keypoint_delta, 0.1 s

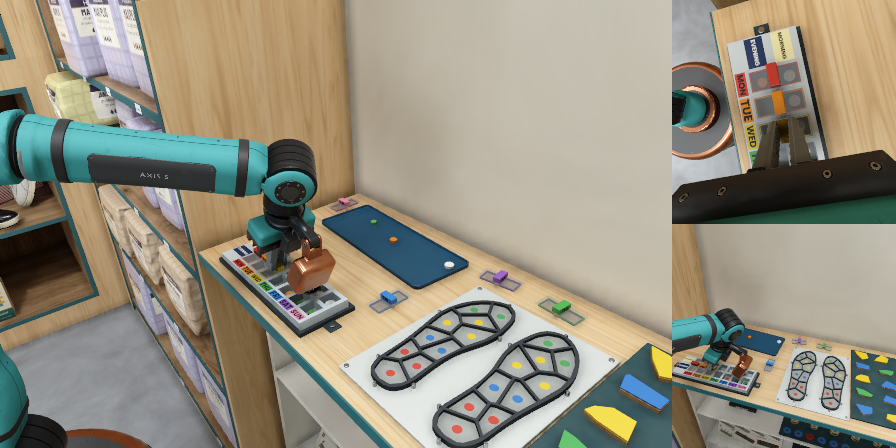R -146 485 799, -24 91 33, 81 0 59, 13. Camera 523, -3 46 89, 100 7 0

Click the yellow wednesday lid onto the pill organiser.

R500503499511500508490500493
